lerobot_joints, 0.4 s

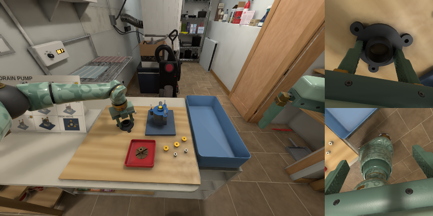R joints 138 62 -100 122 -106 124 -143, 382 -267 285, 0 0 -100, -32 -95 0, 110. L joints 103 46 -109 90 -114 87 58, 543 280 35, 0 1 -100, 64 -77 -1, 54. Torso joints 269. Camera 178 14 493, 75 12 -65, 16 -99 0
{"right_j1.pos": 137.9, "right_j2.pos": 61.7, "right_j3.pos": -99.9, "right_j4.pos": 122.4, "right_j5.pos": -105.8, "right_j6.pos": 124.5, "right_j7.pos": -143.1, "right_grip.pos": 100, "left_j1.pos": 102.8, "left_j2.pos": 45.8, "left_j3.pos": -108.9, "left_j4.pos": 89.9, "left_j5.pos": -114.2, "left_j6.pos": 86.8, "left_j7.pos": 58.3, "left_grip.pos": 49, "t1.pos": 269.2}

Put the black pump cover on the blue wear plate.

{"right_j1.pos": 137.9, "right_j2.pos": 61.6, "right_j3.pos": -99.9, "right_j4.pos": 122.3, "right_j5.pos": -105.8, "right_j6.pos": 124.5, "right_j7.pos": -143.1, "right_grip.pos": 100, "left_j1.pos": 102.6, "left_j2.pos": 45.8, "left_j3.pos": -108.9, "left_j4.pos": 89.8, "left_j5.pos": -114.2, "left_j6.pos": 86.7, "left_j7.pos": 58.4, "left_grip.pos": 35, "t1.pos": 269.2}
